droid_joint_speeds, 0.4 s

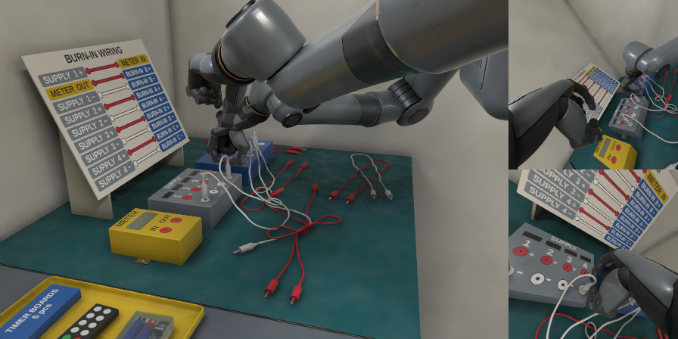R joints 21 27 -41 103 -1 -85 68, 578 -145 77, 2 -2 -100, 94 -35 2, 1, tips 17 34 108, 25 59 109, 6 44 74, -13 40 67. L joints 34 92 -55 137 25 -13 56, 502 118 260, 30 -33 -90, -63 64 -45, 7, tips 17 -30 108, 25 -63 109, 6 -44 75, -13 -40 66. Torso joints 702. Base. Camera 252 762 424, 26 -90 -35, -96 -28 0

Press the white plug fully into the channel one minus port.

[0.01, -0.02, -0.01, -0.05, -0.01, 0.03, 0.01, 1.00, 0.002, 0.009, -0.004, -0.001, -0.011, -0.005, 0.000, 0.000, -0.006, 0.000, 0.000, -0.006, 0.02, -0.01, -0.01, -0.01, 0.01, 0.00, -0.01, 0.92, 0.000, 0.000, 0.000, 0.000, 0.000, 0.000, 0.000, 0.000, 0.000, 0.000, 0.000, 0.000, 0.000, 0.000, 0.000, 0.000]
